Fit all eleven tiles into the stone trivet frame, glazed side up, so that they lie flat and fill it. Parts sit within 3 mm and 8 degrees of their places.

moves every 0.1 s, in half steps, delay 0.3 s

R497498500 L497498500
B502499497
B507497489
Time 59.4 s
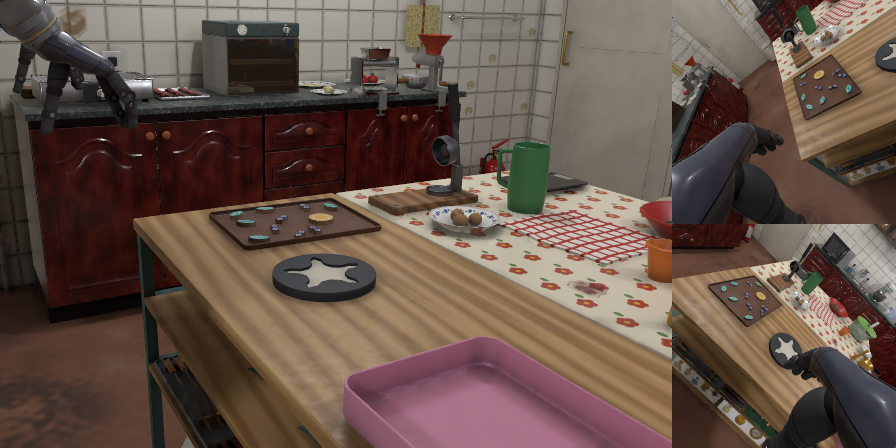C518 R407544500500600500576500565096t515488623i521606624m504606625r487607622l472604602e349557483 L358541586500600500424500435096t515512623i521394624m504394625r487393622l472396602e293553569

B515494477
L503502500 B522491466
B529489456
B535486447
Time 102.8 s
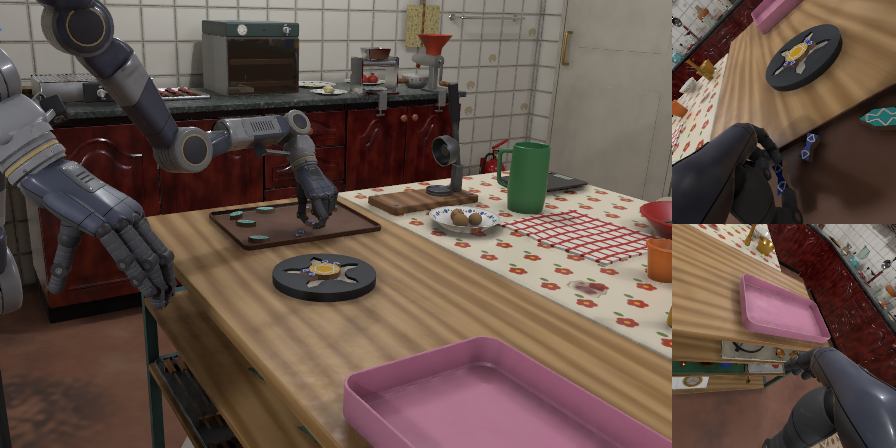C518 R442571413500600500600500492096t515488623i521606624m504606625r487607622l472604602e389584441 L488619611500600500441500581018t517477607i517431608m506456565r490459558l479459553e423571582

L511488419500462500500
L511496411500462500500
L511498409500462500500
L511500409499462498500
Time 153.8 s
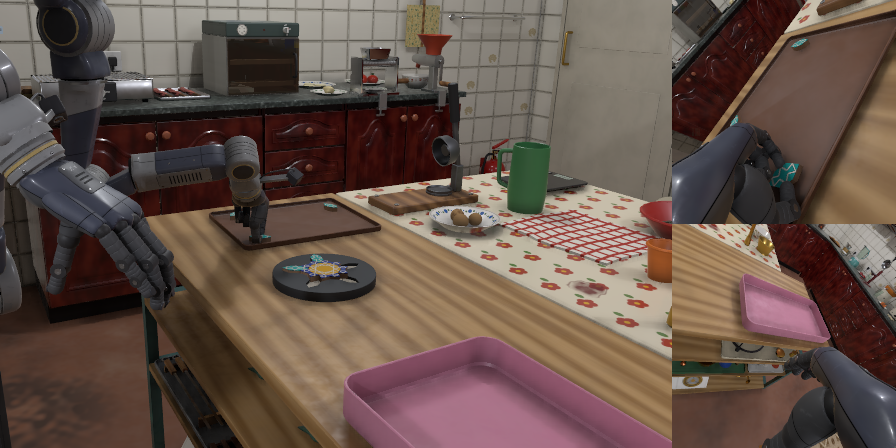C518 R442571413500600500600500492096t515488623i521606624m504606625r487607622l472604602e389584441 L460623594500600500497500400008t518470606i518438608m507457569r490460561l479460555e382586555

L519470475500512500500
L535474456500518500500
L549478441500520500500m500500499r500499499
L558486430500520500500
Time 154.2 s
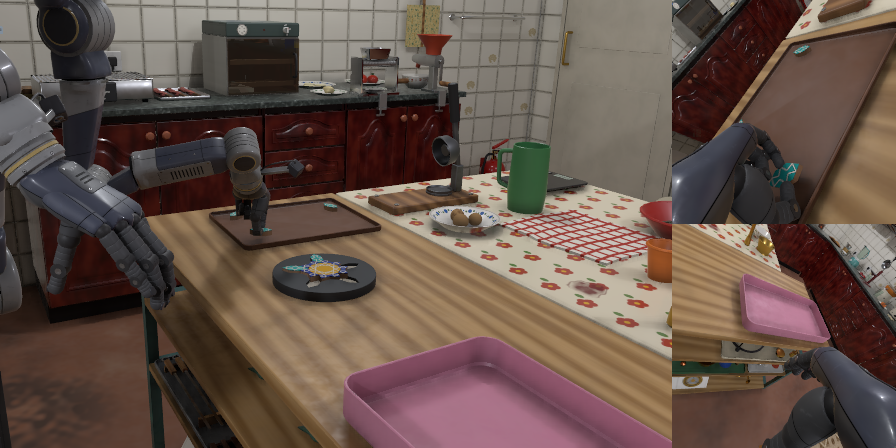C518 R442571413500600500600500492096t515488623i521606624m504606625r487607622l472604602e389584441 L461618593500600500496500400008t518470607i518438608m507456566r490460559l479460553e384586555

L563496423500520500500
L564500421500522500500
L564500421500522500500
L564498421499520498500
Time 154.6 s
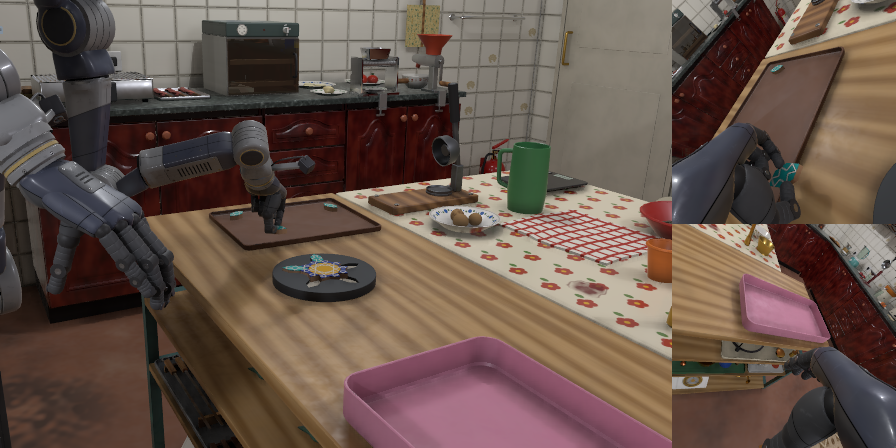C518 R442571413500600500600500492096t515488623i521606624m504606625r487607622l472604602e389584441 L471613581500600500482500402008t518470607i518438608m507456565r490459558l479459552e391586554

L566498419499520498500
L566500419500522500500
L562500422500522500500
L559498427499520498500
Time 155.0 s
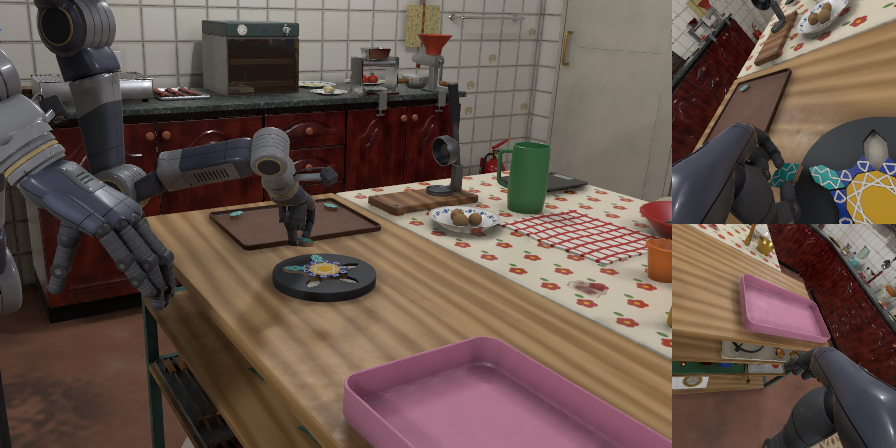C518 R442571413500600500600500492096t515488623i521606624m504606625r487607622l472604602e389584441 L486613563500600500466500406008t518470607i518438608m507456564r490458558l479459552e402584550

L553500436499520498500
L540504450499520498500
L531508464499518498500
L518508477499514498500
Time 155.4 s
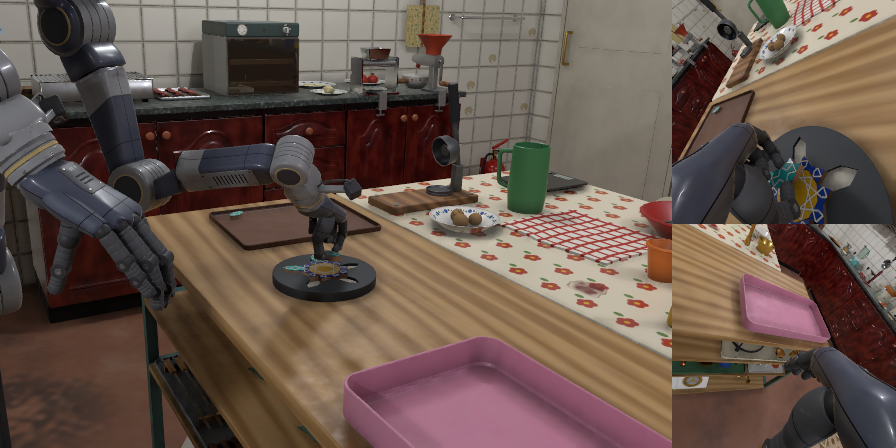C518 R442571413500600500600500492096t515488623i521606624m504606625r487607622l472604602e389584441 L500614545499600501451500413008t518470607i518438608m507456564r490458558l479459552e413580544

L510508486500508500500
L502514496500504500500
L500518500
hold
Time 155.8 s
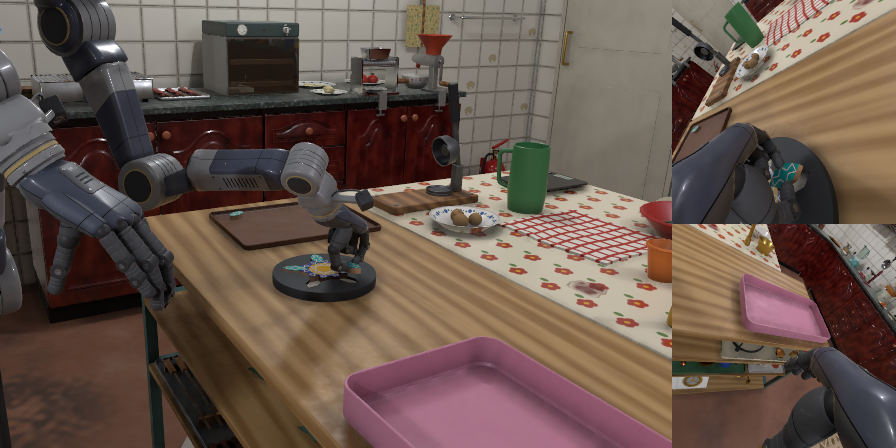C518 R442571413500600500600500492096t515488623i521606624m504606625r487607622l472604602e389584441 L508615536500600501440501420008t518470607i518438608m507456564r490458558l479459552e418577542

L497502502
L497500502
hold
hold
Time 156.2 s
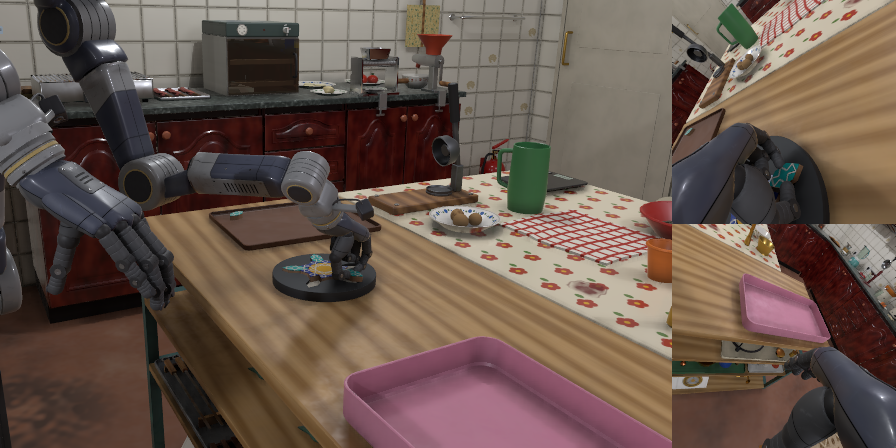C518 R442571413500600500600500492096t515488623i521606624m504606625r487607622l472604602e389584441 L509618535500600501439501421008t518470607i518438608m507456564r490458558l479459552e418577542

L493500505500502500500
L490500510t499498499r499499500
L491502509
L495506503
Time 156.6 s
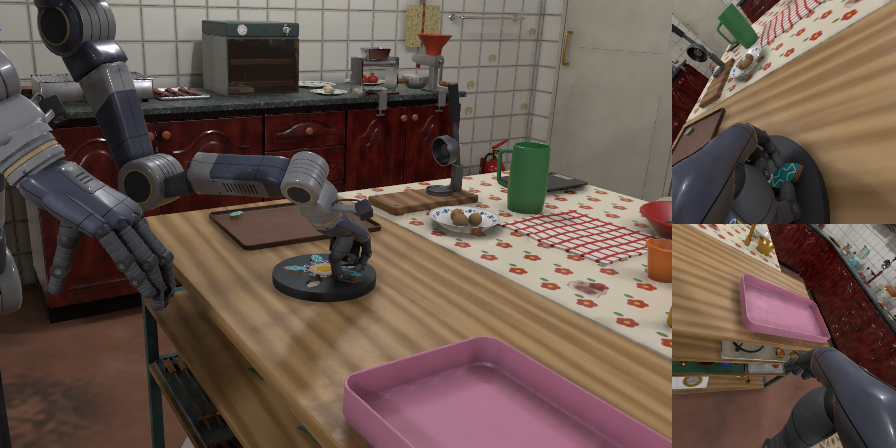C518 R442571413500600500600500492096t515488623i521606624m504606625r487607622l472604602e389584441 L508619536500600501439501421008t518470607i518438608m507456564r490458558l479459552e418577542

hold
L497502500
L498502501
L498504501
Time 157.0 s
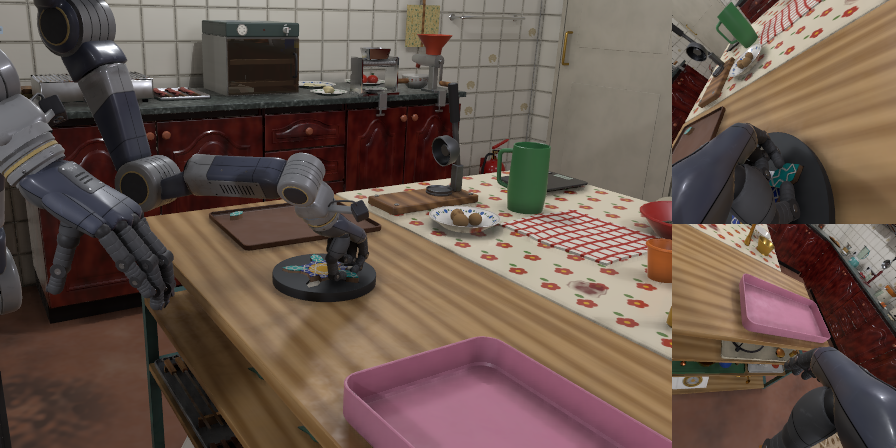C518 R442571413500600500600500492096t515488623i521606624m504606625r487607622l472604602e389584441 L507620537500600501438500421008t517470607i518438608m507456564r490458558l479459552e416578543

hold
L498500501
hold
hold
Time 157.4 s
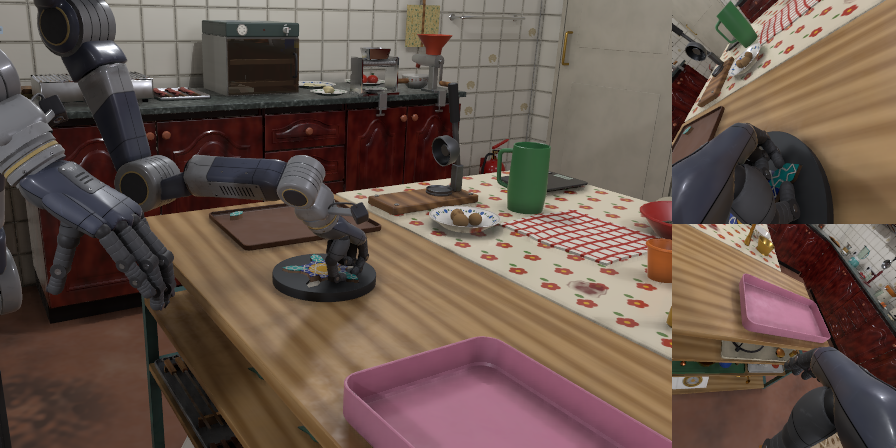C518 R442571413500600500600500492096t515488623i521606624m504606625r487607622l472604602e389584441 L507621537500600501438501421008t517470607i518438608m507456564r490458558l479459552e416578543

Lt500499500i501503499
Lt500500499i500501500
Lt500502500i500498500
Lt500503501i500497500
Lt500505501i500496500
Li499496500
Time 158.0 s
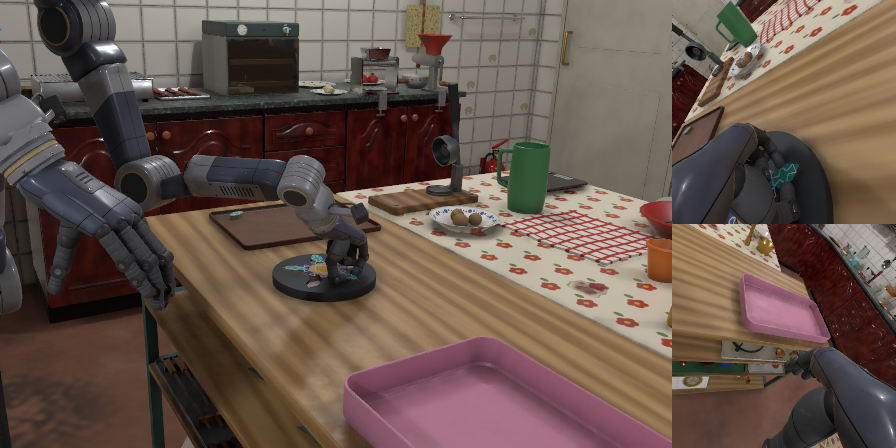C518 R442571413500600500600500492096t515488623i521606624m504606625r487607622l472604602e389584441 L507621537500600501438501421009t517471607i518437608m507456564r490458558l479459552e416578543

hold
Lt499502499
hold
hold
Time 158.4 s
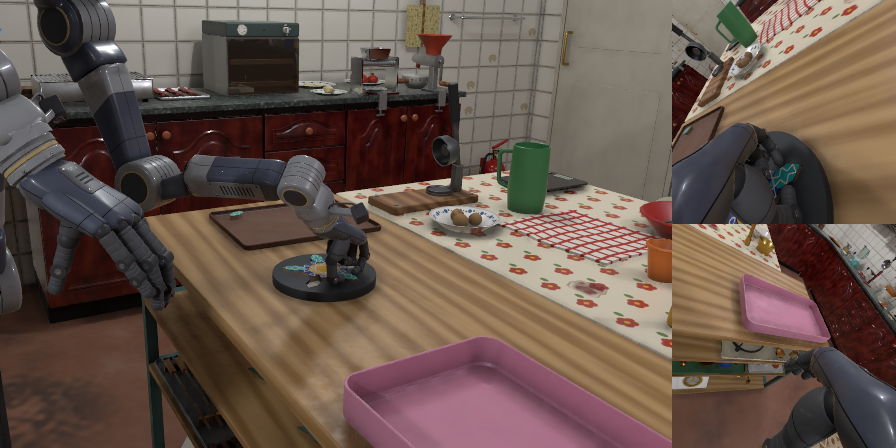C518 R442571413500600500600500492096t515488623i521606624m504606625r487607622l472604602e389584441 L507620537500600501438501421015t517475607i517433608m507456564r490458558l479459552e416578543

Lt500499500
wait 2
L498484501t500501500i500498500m500501504r500502503l500502502
L498470504i500497500m500500506r500502504l501502503
L499470516499502498500i500498500m500501507r501503504l500501505
L497482534m500500506r500502503l500500504
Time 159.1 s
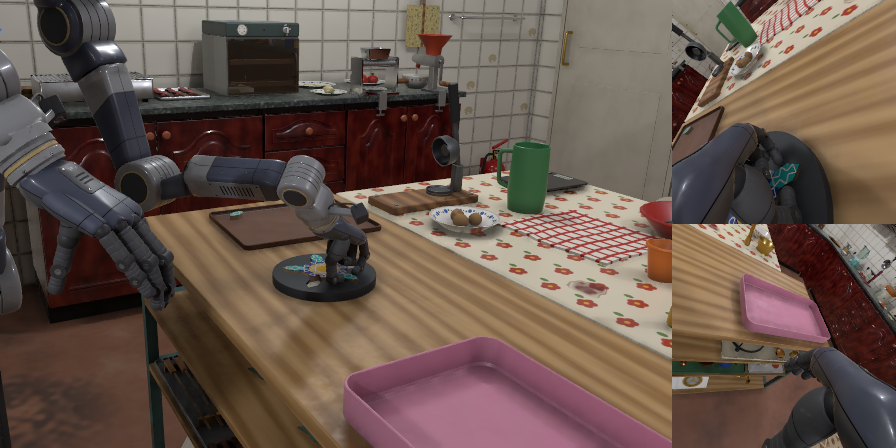C518 R442571413500600500600500492096t515488623i521606624m504606625r487607622l472604602e389584441 L507620537500600501438501421016t517475607i517432608m507456564r490458558l479459552e416578543

L494492558498502501500r500500502l500500503
L493496576r500500502
L491498592500502500500l500500502
L492498599r500500502
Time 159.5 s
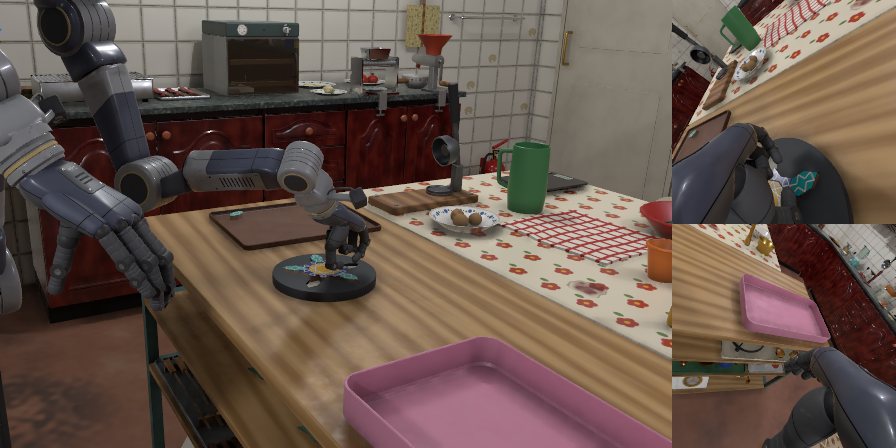C518 R442571412500600500600500492096t515488623i521606624m504606625r487607622l472604602e389584441 L507615542500600500437500422018t517476607i517430608m507457573r490461563l478461557e416579544

L489500603
L489500603500502500500r500499501l501500500
L491500602r500499501
L491500602
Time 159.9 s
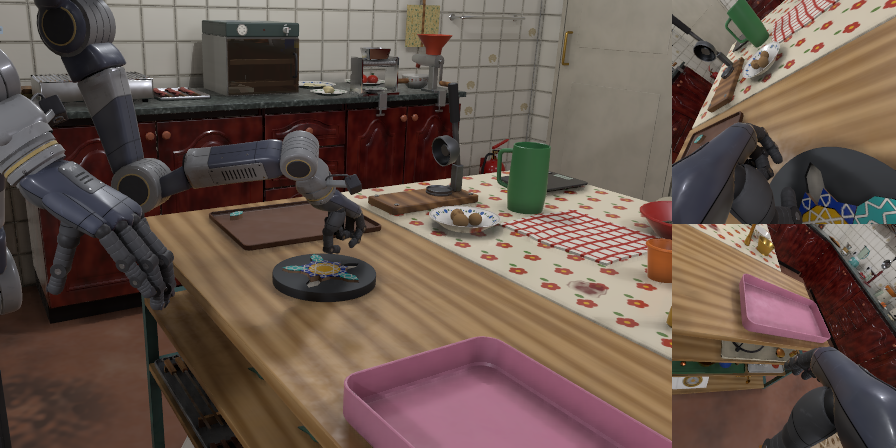C518 R442571413500600500600500492096t515488623i521606624m504606625r487607622l472604602e389584441 L505615562500600500436500423018t517476607i517430608m507457574r490461565l478461559e412581549

L491500602502502499500
L489498603
L489498603499502498500
L491500602499502498500
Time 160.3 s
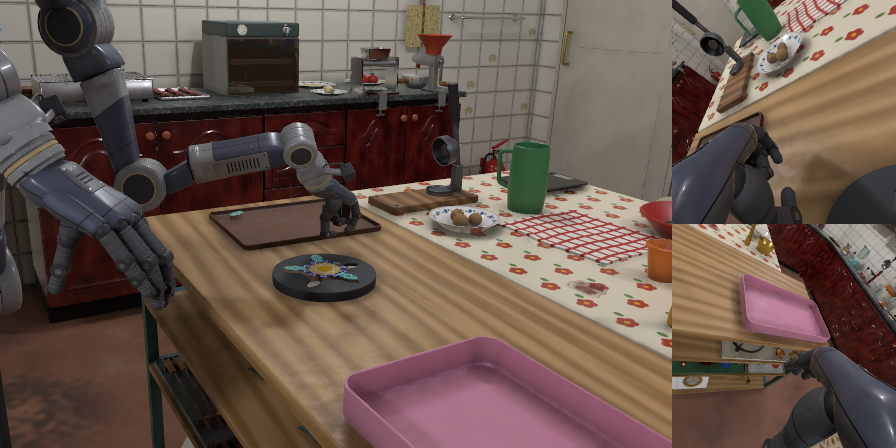C518 R442571413500600500600500492096t515488623i521606624m504606625r487607622l472604602e389584441 L503615585499600500435499424018t517476607i517430608m507457574r490460566l479461559e410582554

L490500600
L490498600502502499500
L489498603
L491498602500502500500
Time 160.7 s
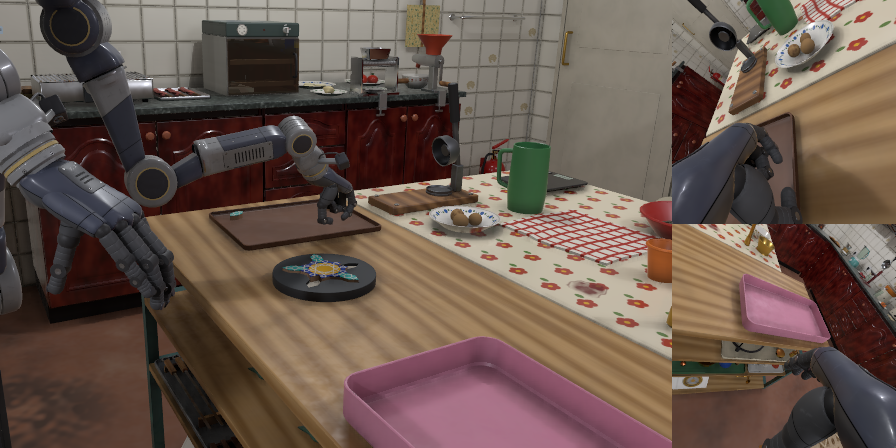C518 R442571413500600500600500492096t515488623i521606624m504606625r487607622l472604602e389584441 L502615608500600499434499425018t517476607i517430608m507457574r490460566l479461559e412581559

L490498600
L490500600502502499500
L491504592
L492506582
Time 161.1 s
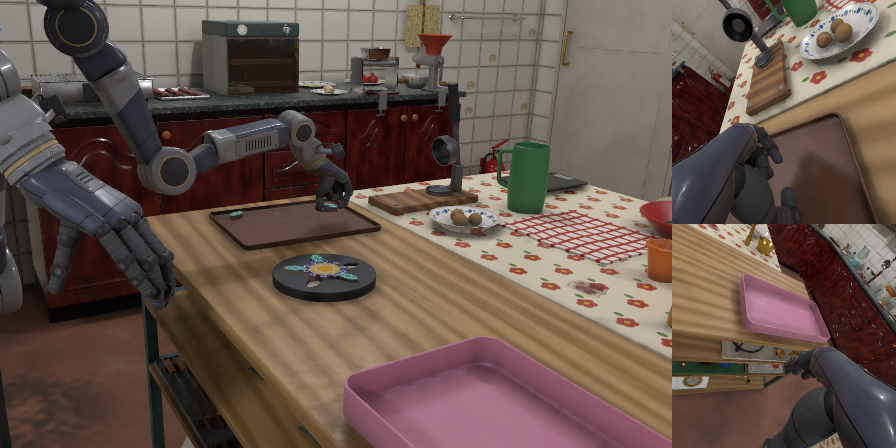C518 R442571413500600500600500492096t515488623i521606624m504606625r487607622l472604602e389584441 L500615631499600499433499426018t517476607i517430608m507457574r490460566l479461559e418578566

L492506565500502500500
L493508549
L496508530
L496504515500500497500
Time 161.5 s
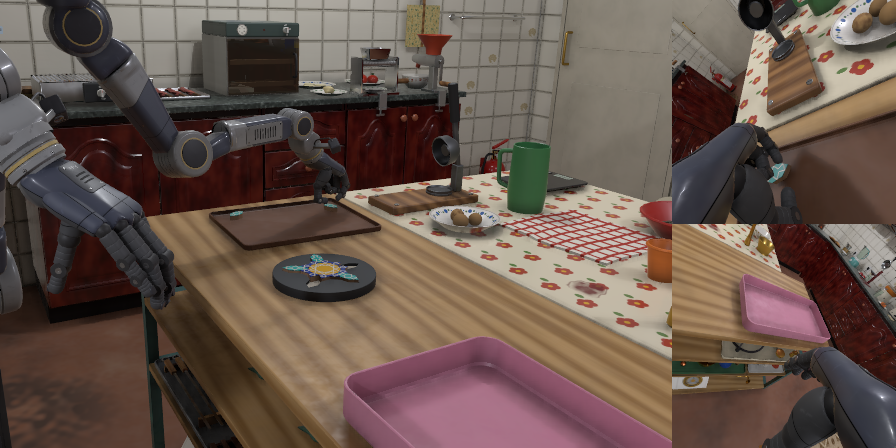C518 R442571413500600500600500492096t515488623i521606624m504606625r487607622l472604602e389584441 L498617651500600499432499427018t517476607i517430608m507457574r490460566l479461559e424572577

L499500506
L498500501
hold
hold
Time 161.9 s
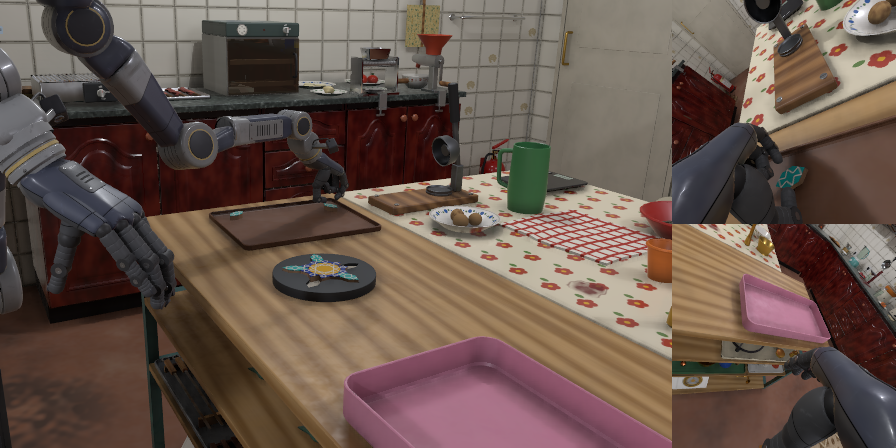C518 R442571413500600500600500492096t515488623i521606624m504606625r487607622l472604602e389584441 L498618657500600499431500427018t517476607i517430608m507457574r490460566l479461559e426569582

hold
hold
L498498497
L498496497
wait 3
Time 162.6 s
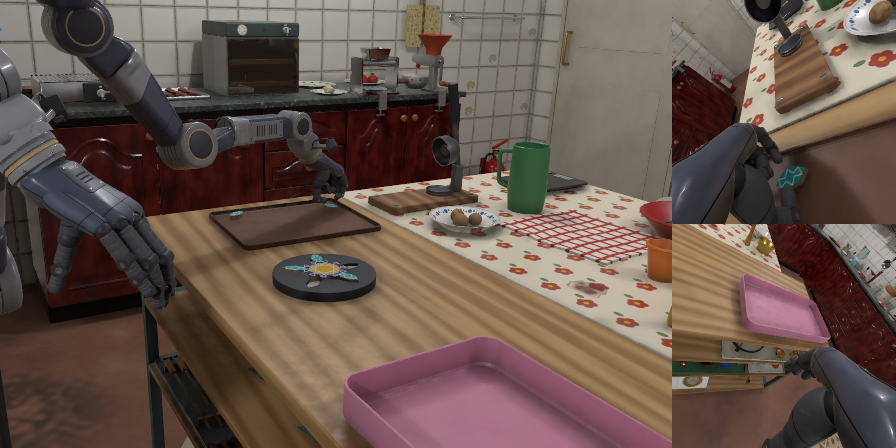C518 R442571413500600500600500492096t515488623i521606624m504606625r487607622l472604602e389584441 L498619657500600499431500427018t517476607i517430608m507457574r490460566l479461559e426569582

L499506498
L499512498
L497516500
L497516500t500496500i500504500
L497512500t501495500i501505500
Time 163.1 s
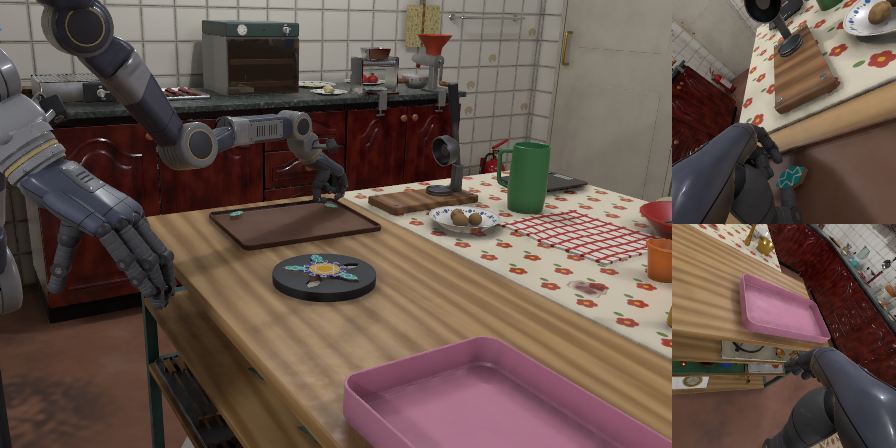C518 R442571413500600500600500492096t515488623i521606624m504606625r487607622l472604602e389584441 L498619656500600499431500427018t517476607i517430608m507457574r490460566l479461559e426569582

L497506500i501505500
Li501505500
Li500505500
Lt500499500i500505500
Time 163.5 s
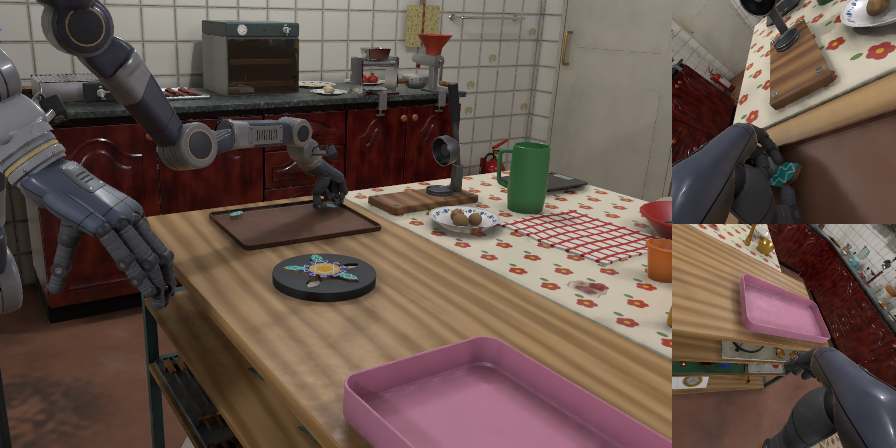C518 R442571413500600500600500492096t515488623i521606624m504606625r487607622l472604602e389584441 L498623656500600499431500427014t517473607i517433608m507457574r490460566l479461559e425569582

Lt500501499i500501499
Lt500498498i501502498m500500499r500500498l500500499
Lm500500497r500500497l500500497
Lt500496499i500504499
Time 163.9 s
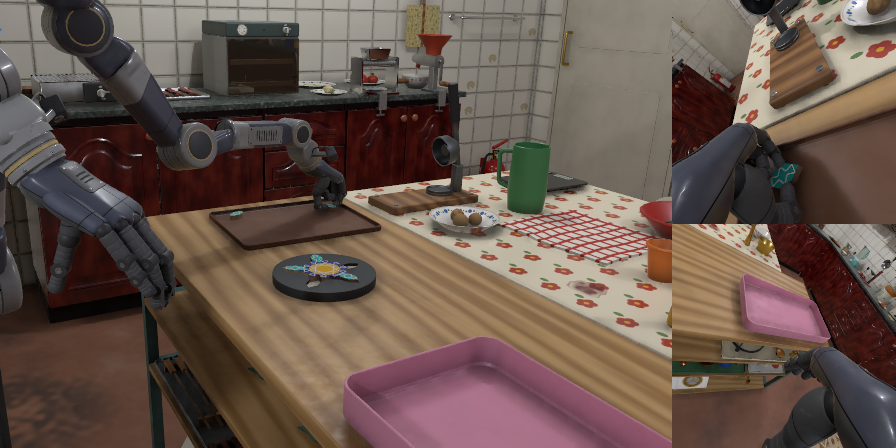C518 R442571413500600500600500492096t515488623i521606624m504606625r487607622l472604602e389584441 L498623656500600499431500427009t518472607i518438608m507457574r490460566l479461559e425569582

Li500504499m500500497r500500497
Lm500500497r500500497l501499498
Li501505498m500500497l501499498
L500496500m500500497r500500497l500499498
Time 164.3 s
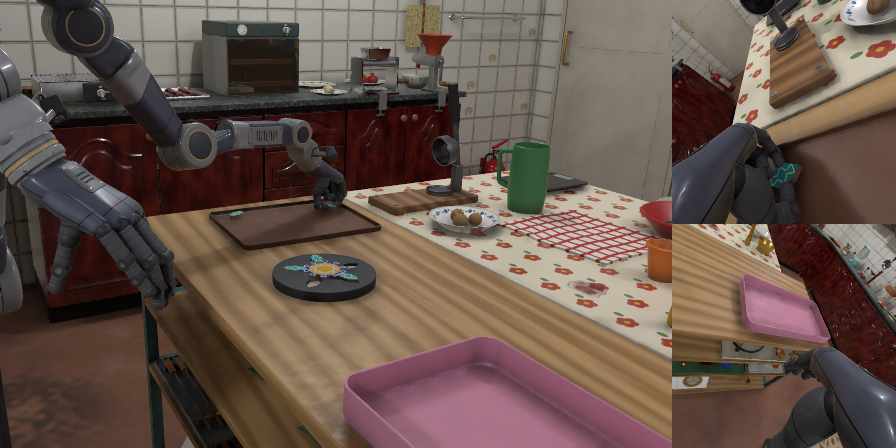C518 R442571413500600500600500492096t515488623i521606624m504606625r487607622l472604602e389584441 L498623656500600499431500427008t518471606i518438607m507457571r490460563l479460557e425569582

L500482500
L498468497500502500500m500500497r500499498l500500498
L497466482500508500500
L496470463500516500500
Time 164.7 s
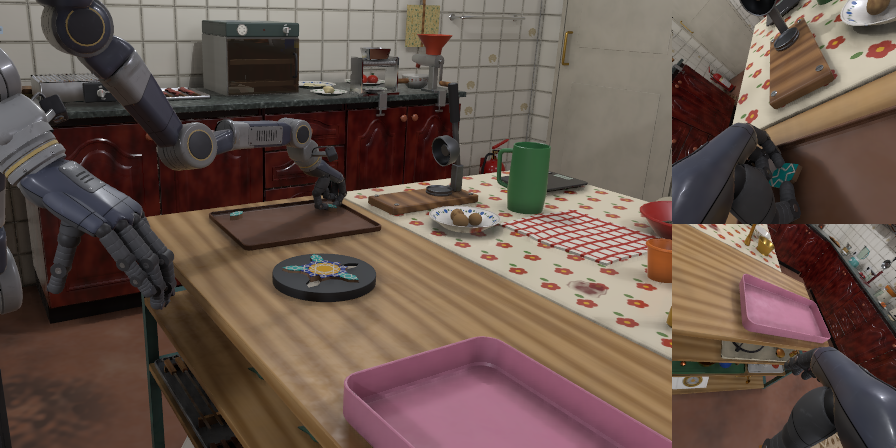C518 R442571413500600500600500492096t515488623i521606624m504606625r487607622l472604602e389584441 L498623656500600499431500427008t518470606i518437608m507457568r490460560l479460555e425569582

L496472439500520500500m500499499r499499499l500499499
L495478420500524500500
L494488404500526500500
L492496395500524500500
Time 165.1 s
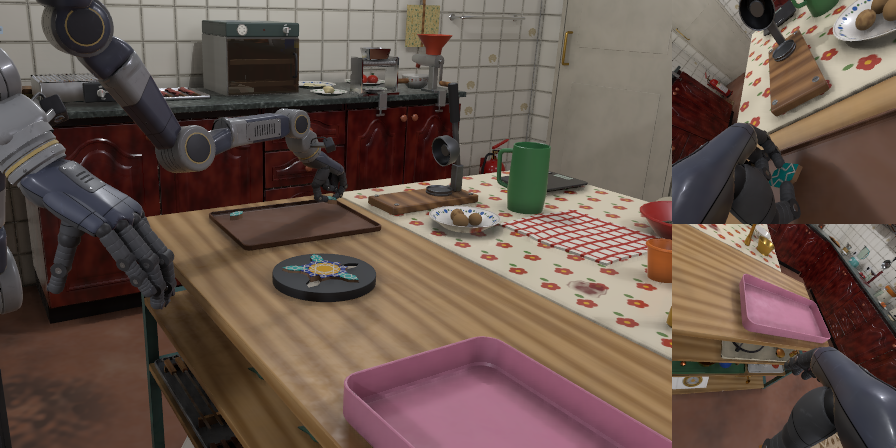C518 R442571413500600500600500492096t515488623i521606624m504606625r487607622l472604602e389584441 L498616653500600499427500432008t518470606i518437608m507457565r490459558l479460553e424571580

L493498393498524501500
L494500391498526501500
L494500391500526500500
L494500391497524500500
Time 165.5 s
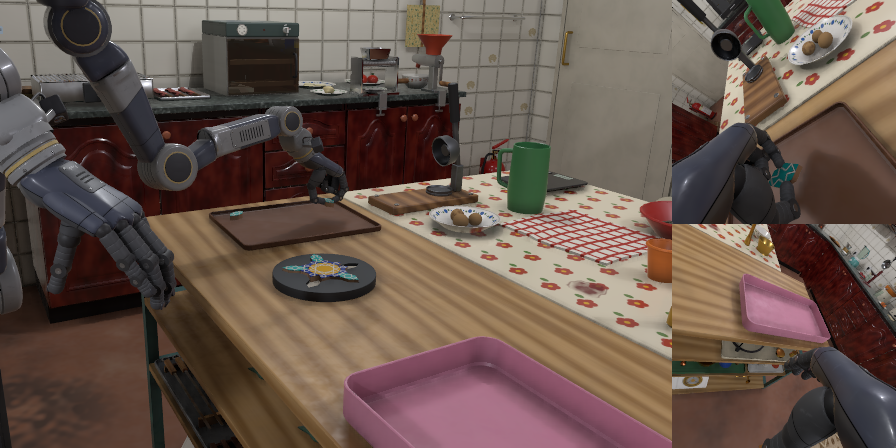C518 R442571413500600500600500492096t515488623i521606624m504606625r487607622l472604602e389584441 L496614633500600500416500446008t518470606i518437608m507456564r490459558l478459552e416578570

L493500393497524500500
L493500393498526501500
L494500394500526500500
L495500393500524500500
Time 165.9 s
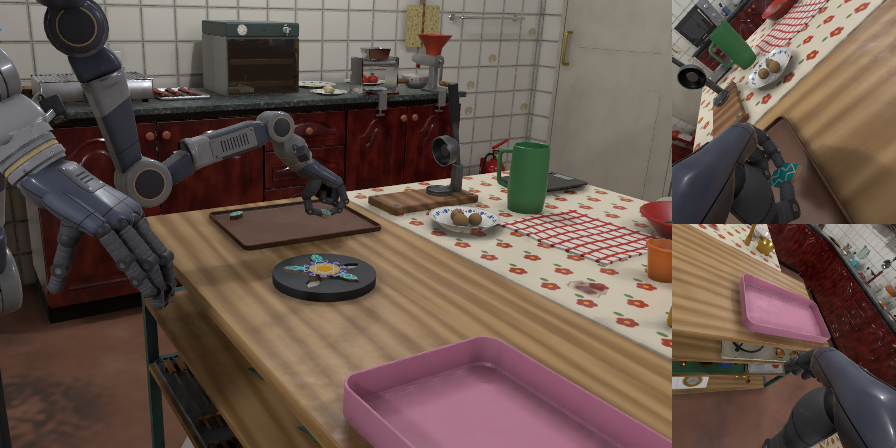C518 R442571413500600500600500492096t515488623i521606624m504606625r487607622l472604602e389584441 L495613608500600500407500463008t518470606i518437608m507456564r490459558l478459552e407583562

L493500393498524501500
L493500393498524501500
L493500393498524501500
L494498394500526500500
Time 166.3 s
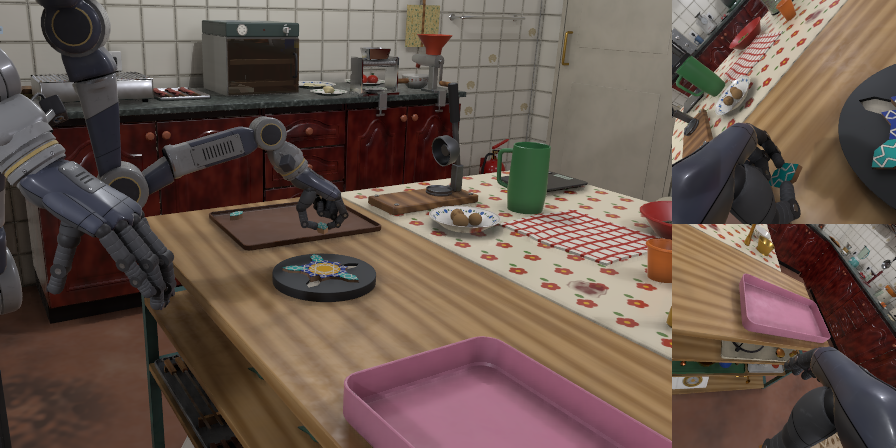C518 R442571413500600500600500492096t515488623i521606624m504606625r487607622l472604602e389584441 L494614584500600501402500482008t518470606i518437608m507456564r490459558l478459552e398585558

L494498394499526498500
L494498394499524498500
L494500404498524501500
L494502416498524501500
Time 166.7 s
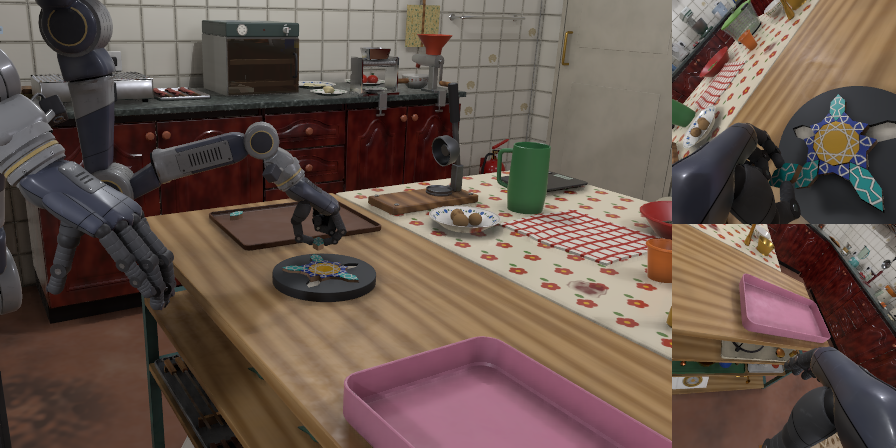C518 R442571413500600500600500492096t515488623i521606624m504606625r487607622l472604602e389584441 L493614560499600501400499501008t518470606i518437608m507456564r490459558l478459552e394586557

L496506432500524500500
L496508449500522500500
L497508468499516498500
L497508482499510498500
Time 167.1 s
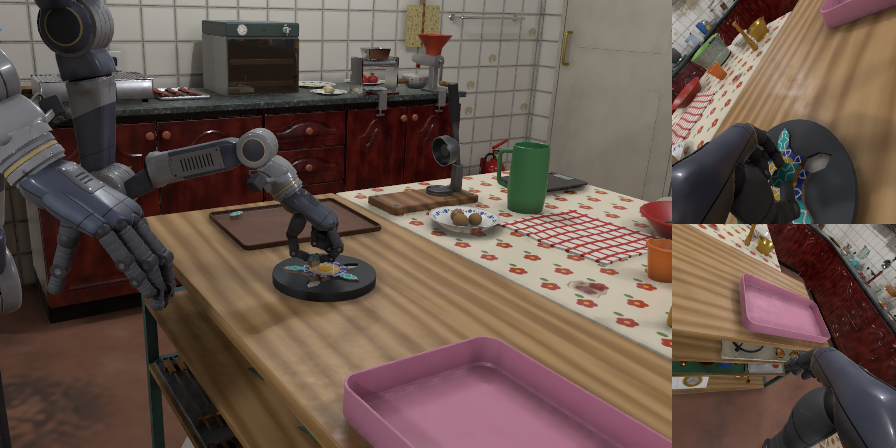C518 R442571413500600500600500492096t515488623i521606624m504606625r487607622l472604602e389584441 L492614539499600500402499520008t518470606i518437608m507456564r490459558l478459552e394586556

L497514492
L497518500
L498514501
hold
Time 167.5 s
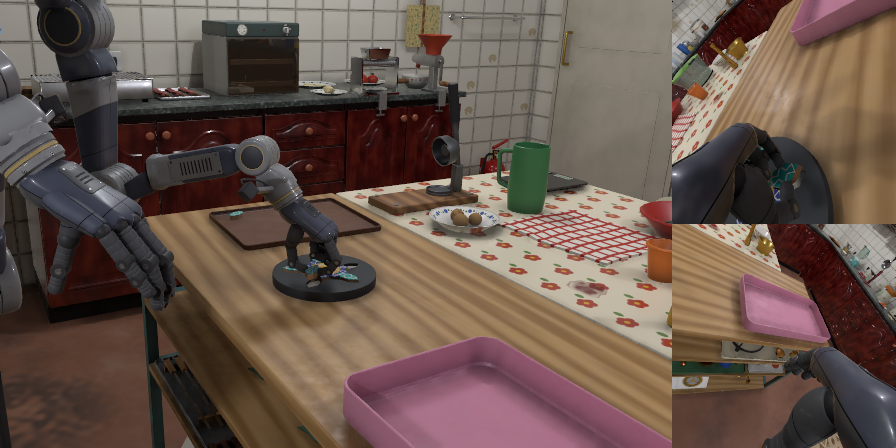C518 R442571413500600500600500492096t515488623i521606624m504606625r487607622l472604602e389584441 L492616530500600501405500532008t518470606i518437608m507456564r490459558l478459552e395586556

L498498501
hold
hold
hold
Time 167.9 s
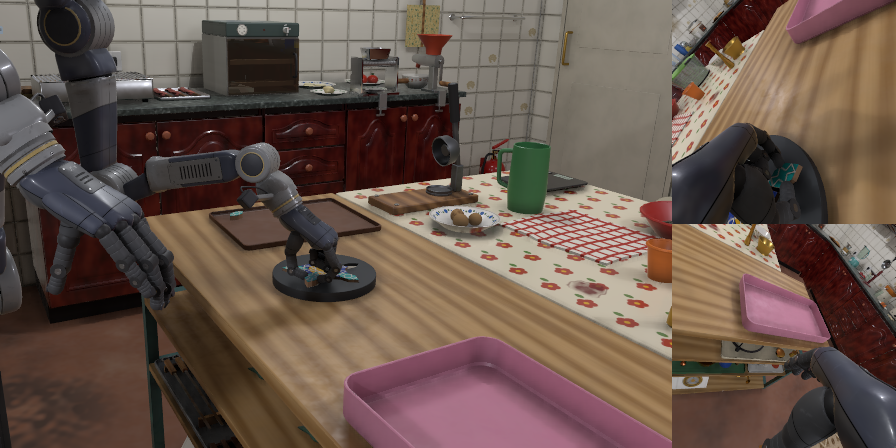C518 R442571413500600500600500492096t515488623i521606624m504606625r487607622l472604602e389584441 L492619530500600500405500533008t518470606i518437608m507456564r490459558l478459552e394586556

hold
L500500503
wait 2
L498498501
hold
L501498504500502500500
L503500510
L501502512
L499504506
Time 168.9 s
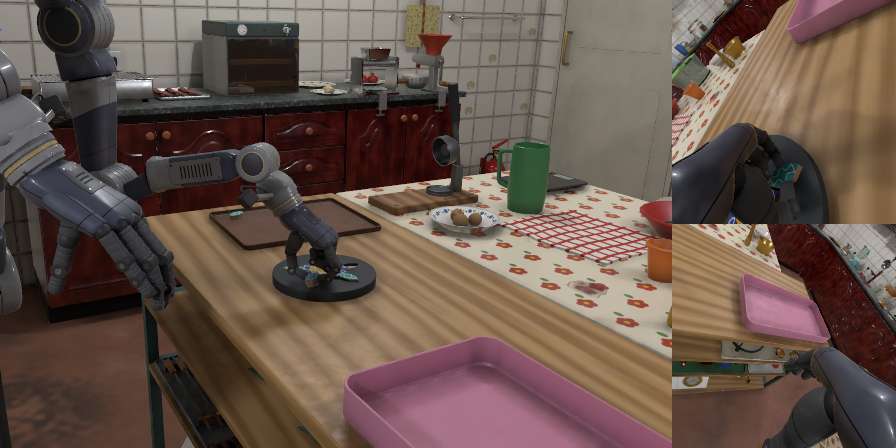C518 R442571413500600500600500492096t515488623i521606624m504606625r487607622l472604602e389584441 L492619530500600500405500532008t518470606i518437608m507456564r490459558l478459552e394586556

L498506501
L497504502
L496502501
L498502501
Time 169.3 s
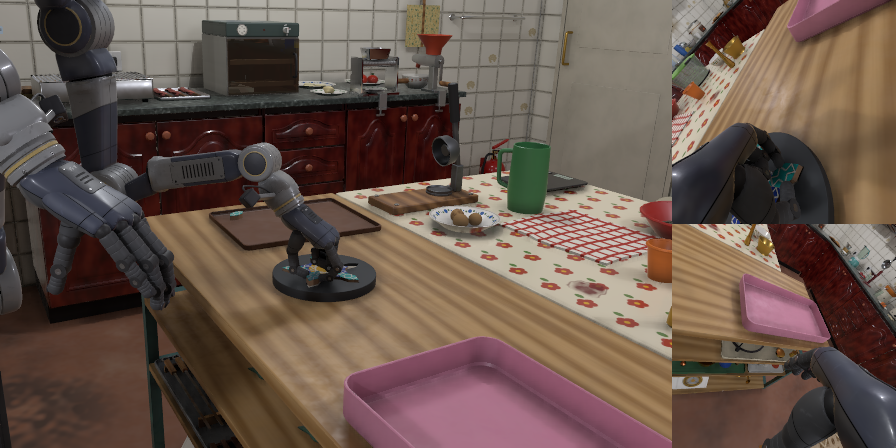C518 R442571413500600500600500492096t515488623i521606624m504606625r487607622l472604602e389584441 L492619532500600500406500533008t518470606i518437608m507456564r490459558l478459552e394586556

L500502500
hold
hold
Lt499499499i501504498r500499500
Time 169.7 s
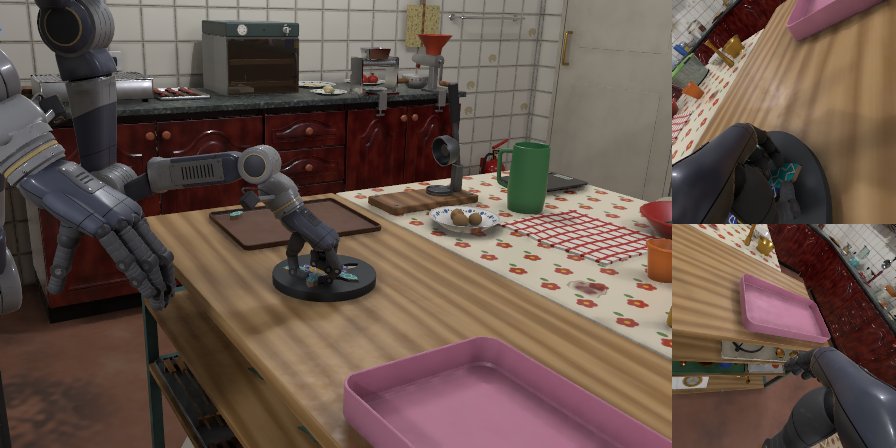C518 R442571413500600500600500492096t515488623i521606624m504606625r487607622l472604602e389584441 L492620532500600500406500533008t518470606i518437608m507456564r490459558l478459552e394586556

Lt500499500i500502500
Lt500501500i500499500r500501500
Lt500502500i500498500r500501500
Lt500504501i500496500
Lt500504500i500496500
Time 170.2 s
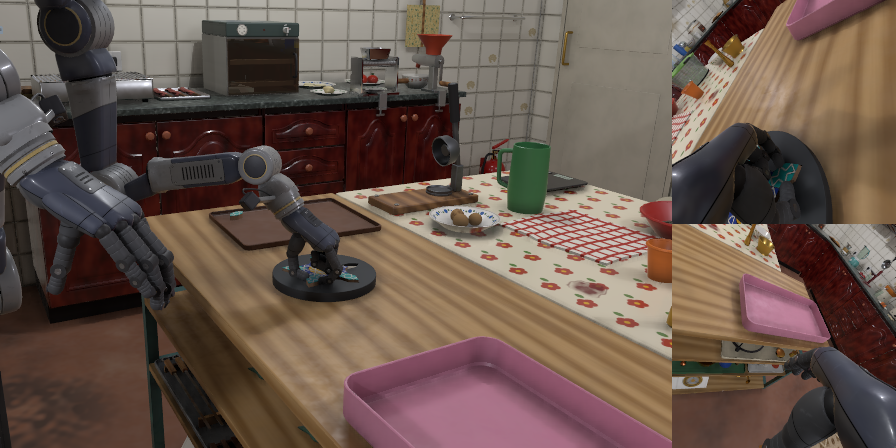C518 R442571413500600500600500492096t515488623i521606624m504606625r487607622l472604602e389584441 L492620532500600500406500533008t518470606i518437608m507456564r490458558l478459552e394586556

Li499496500
Lt500501499
Li499498500
hold
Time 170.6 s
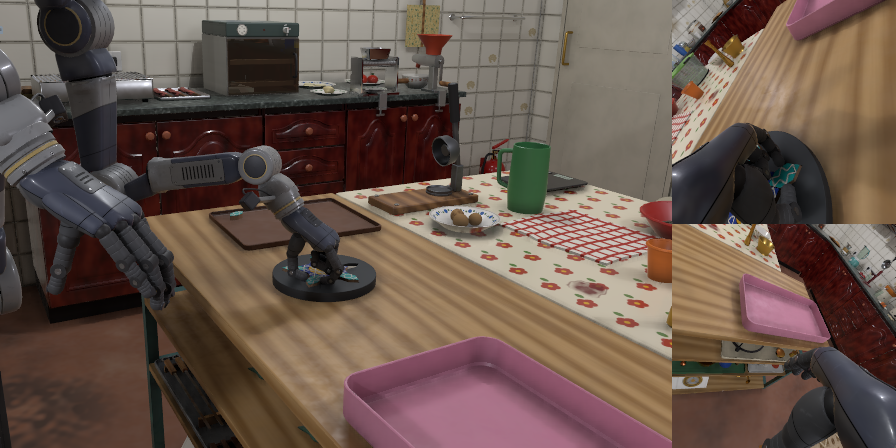C518 R442571413500600500600500492096t515488623i521606624m504606625r487607622l472604602e389584441 L492620532500600500406500533014t518474607i518434608m507456564r490459558l478459552e394586556

hold
L497484500t499501500i499497500m500501504r500500502l500501502
L497470502m500501507r500499504l501503503
L492472516500502500500i500499500m500501507r500501506l501502504
L484480533m499500506r500500504l501502503
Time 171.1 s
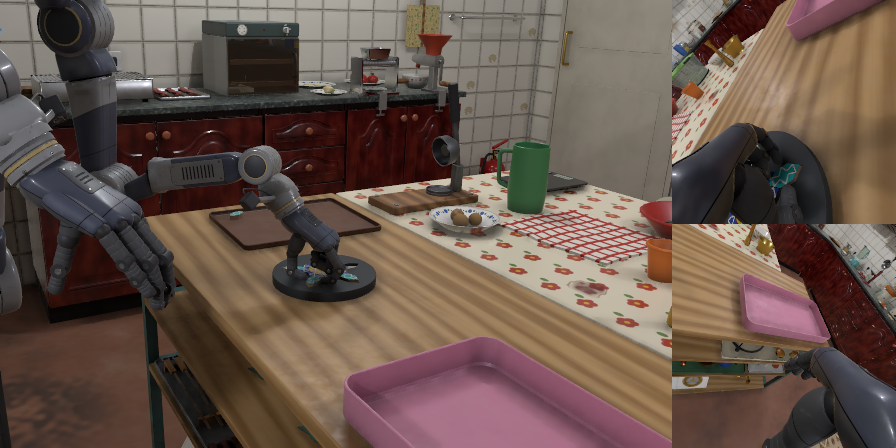C518 R442571413500600500600500492096t515488623i521606624m504606625r487607622l472604602e389584441 L492620532500600500406500533016t518475606i517431608m507456564r490459558l478459552e394586556

L472490554500504500500l500500502
L465496571500506500500i500501500r500500502l500500502
L458500586r500500502
L454500594498504501500l500500502
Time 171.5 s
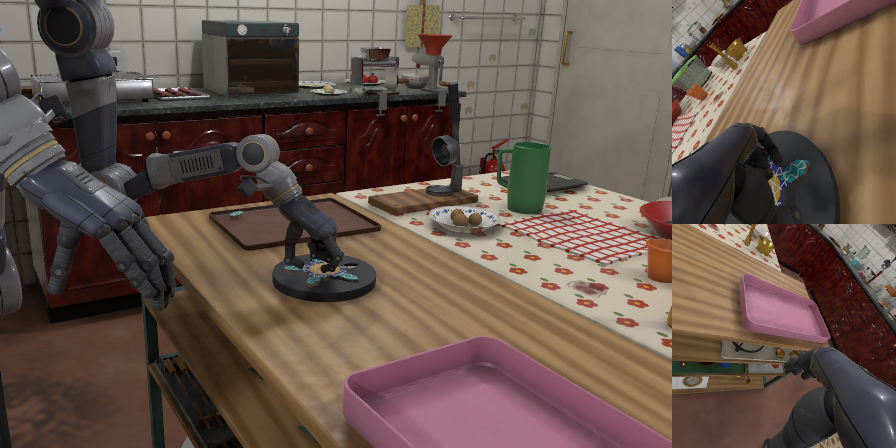C518 R442571413500600500600500492096t515488623i521606624m504606625r487607622l472604602e389584441 L490615535500600500406500534018t517476606i517429608m507457572r490459563l479461556e393586556

L452500598498506501500r500500501
L453500599501506502500
L452500598501506502500
L453498597
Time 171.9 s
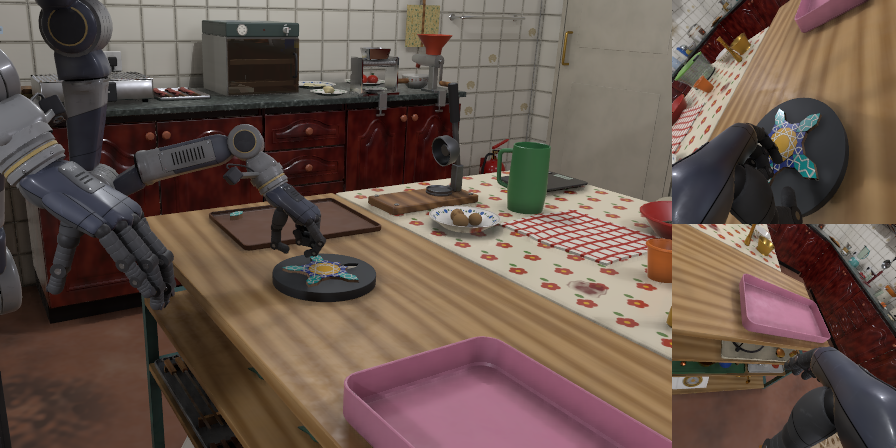C518 R442571413500600500600500492096t515488623i521606624m504606625r487607622l472604602e389584441 L482615553500600500407500537017t517476606i517430608m506457574r490459565l479461558e386586556

L453500597500504500500
L454500598500506500500
L454500598501506502500
L452500598501504502500
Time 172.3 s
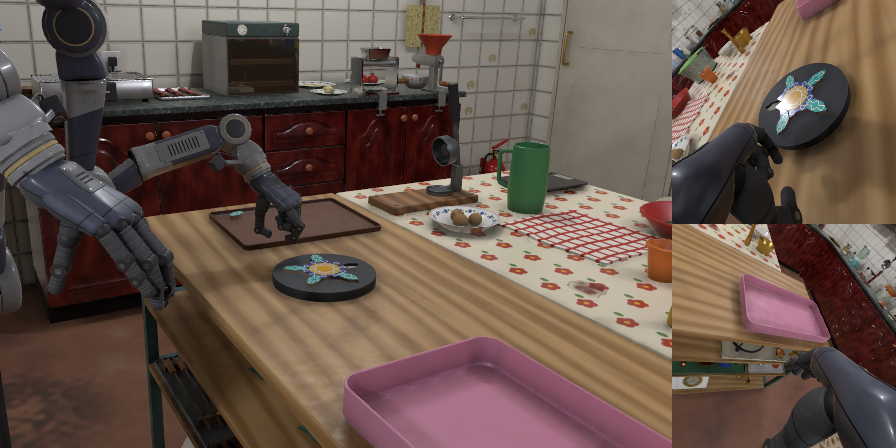C518 R442571413500600500600500492096t515488623i521606624m504606625r487607622l472604602e389584441 L471615575500600500409500541017t517476606i517430608m506457574r490459566l478461559e384586555

L452500598500504500500
L453498597500506500500
L453498597501506502500
L452500595501506502500
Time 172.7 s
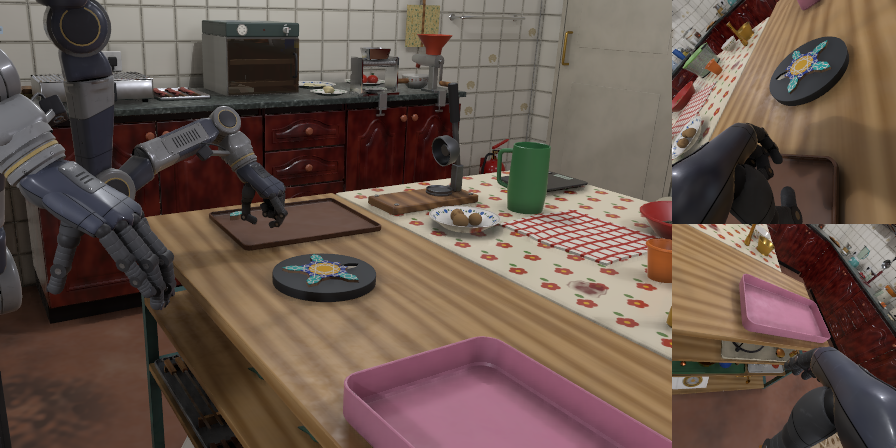C518 R442571413500600500600500492096t515488623i521606624m504606625r487607622l472604602e389584441 L461615597500600500410500545017t517476606i517430608m506457574r490459566l478461559e392586558

L456502587
L462506578501504502500
L469508564501506502500
L475508547
